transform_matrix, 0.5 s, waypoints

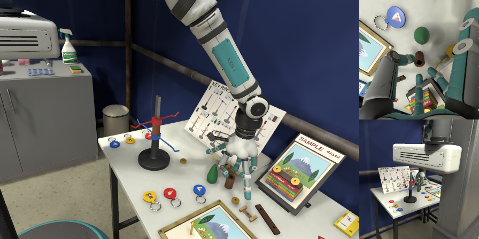R 575 -401 828, 0 0 -100, 96 -29 0, 42, tips 0 -29 146, 111 -36 131, 17 24 147, -17 24 146, -113 -37 129. Base. Camera 35 -673 1291, 62 64 -45, 76 -64 11
matrix: 0.293 0.956 0.002 0.575 0.956 -0.293 -0.001 -0.401 0.000 0.002 -1.000 0.828; gripper: 0.042; thumb: 0.000 -0.029 0.146; index: 0.111 -0.036 0.131; middle: 0.017 0.024 0.147; ring: -0.017 0.024 0.146; little: -0.113 -0.037 0.129
base: 0.000 0.000 0.000

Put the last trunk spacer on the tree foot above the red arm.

matrix: 0.294 0.956 0.002 0.576 0.956 -0.294 -0.001 -0.398 0.000 0.002 -1.000 0.794; thumb: 0.000 -0.028 0.147; index: 0.113 -0.037 0.129; middle: 0.017 0.023 0.147; little: -0.113 -0.036 0.129
